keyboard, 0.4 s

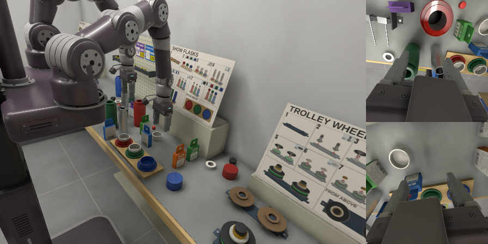R -56 468 850, -1 100 -2, 66 -1 -75, 76. L -258 392 1030, 0 100 -2, 65 -1 -76, 69. Base. Camera 598, 5 46 89, 99 -10 0

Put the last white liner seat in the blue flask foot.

R> a19 f44 w59 L> a32 f1 w93
